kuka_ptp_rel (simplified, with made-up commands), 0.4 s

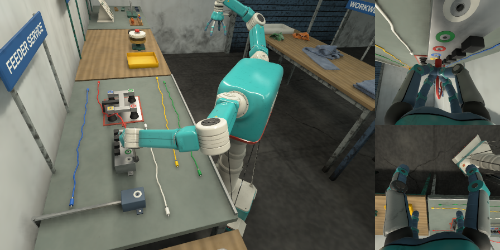R joints 122 88 -84 87 -63 116 120, 399 -422 349, 0 0 -100, 0 100 0, 126, tips 0 -73 123, 72 0 123, 0 72 123, -72 0 123. L joints 90 122 -111 106 -25 39 61, 398 524 109, 61 -46 -65, 5 84 -54, 0, tips 0 4 117, 5 0 117, 0 -9 121, -11 0 121. Torso joints 384. Base. Camera -127 1046 782, 32 -70 -63, -88 -47 7

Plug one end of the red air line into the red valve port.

R: PTP_REL {A1 0.02, A2 0.03, A3 0.01, A4 0.05, A5 0.01, A6 0.01, A7 0.02}
L: PTP_REL {A1 0.29, A2 -2.35, A3 -2.92, A4 -2.53, A5 5.18, A6 0.81, A7 -3.85}
L: GRIP(0.0)
